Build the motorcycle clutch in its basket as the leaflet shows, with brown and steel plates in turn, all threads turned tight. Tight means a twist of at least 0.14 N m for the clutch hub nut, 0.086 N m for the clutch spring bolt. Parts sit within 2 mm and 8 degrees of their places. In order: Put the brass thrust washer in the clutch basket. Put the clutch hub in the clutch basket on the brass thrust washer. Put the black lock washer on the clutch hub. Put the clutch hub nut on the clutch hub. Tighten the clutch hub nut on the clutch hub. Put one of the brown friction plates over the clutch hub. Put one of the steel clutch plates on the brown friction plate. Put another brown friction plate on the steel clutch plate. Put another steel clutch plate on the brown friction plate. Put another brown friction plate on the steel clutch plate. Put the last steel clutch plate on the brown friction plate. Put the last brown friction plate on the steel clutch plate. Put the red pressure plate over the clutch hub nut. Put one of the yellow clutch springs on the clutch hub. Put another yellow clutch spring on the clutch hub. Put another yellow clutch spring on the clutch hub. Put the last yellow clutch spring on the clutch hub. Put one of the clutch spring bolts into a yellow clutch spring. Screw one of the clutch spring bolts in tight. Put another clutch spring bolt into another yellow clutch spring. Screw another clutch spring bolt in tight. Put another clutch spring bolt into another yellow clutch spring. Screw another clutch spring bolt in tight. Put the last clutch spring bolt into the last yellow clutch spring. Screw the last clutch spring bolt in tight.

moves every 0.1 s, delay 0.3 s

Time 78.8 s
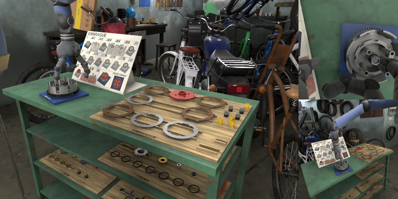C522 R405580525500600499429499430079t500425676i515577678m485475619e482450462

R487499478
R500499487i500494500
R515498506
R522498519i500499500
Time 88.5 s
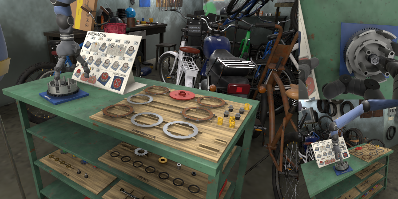C522 R404580525500600499429499430082t500422676i515576679m485475619e481450462

R493500481
R507499496t500501500
R520498514
R520498521
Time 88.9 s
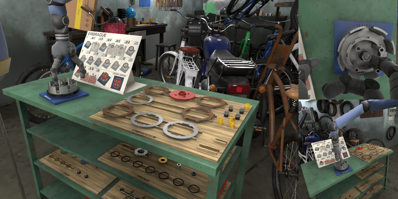C522 R400580521500600500428500430071t500423676i515557681m485475619e480451462

R510499516
R500499511
R497498509t500501500
R492498500
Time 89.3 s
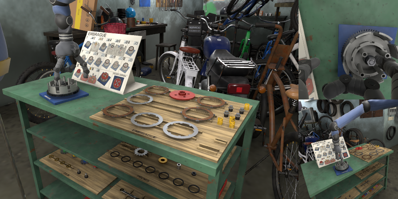C522 R405580523500600499429499430078t500423676i515573680m485475619e483451461

R483498485t500499500e492499503
R483499478t500497500
R493499482t500496500
R508499496
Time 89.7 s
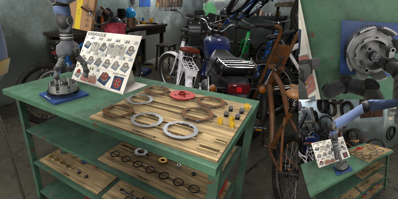C522 R403580525500600499428499430077t500424676i515573679m485475619e480451462

R520498514t500499500
R520499520
R510499516t500501500
R500499511
